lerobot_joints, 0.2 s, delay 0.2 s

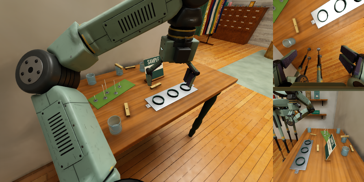R joints -33 117 52 106 52 113 -84, 530 -174 1068, 3 0 -100, -10 -99 -1, 120. Torso joints 548. Base. Camera 240 -14 1289, 77 -13 -63, -17 -99 0
{"j1.pos": -33.3, "j2.pos": 117.3, "j3.pos": 52.4, "j4.pos": 106.2, "j5.pos": 51.9, "j6.pos": 113.4, "j7.pos": -84.3, "grip.pos": 100, "t1.pos": 548.3, "forward.pos": 0.0, "left.pos": 0.0, "turn_left.pos": 0.0}

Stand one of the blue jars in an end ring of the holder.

{"j1.pos": -33.3, "j2.pos": 117.4, "j3.pos": 52.4, "j4.pos": 106.2, "j5.pos": 51.8, "j6.pos": 113.5, "j7.pos": -84.4, "grip.pos": 100, "t1.pos": 548.3, "forward.pos": 14.7, "left.pos": -78.6, "turn_left.pos": 4.6}
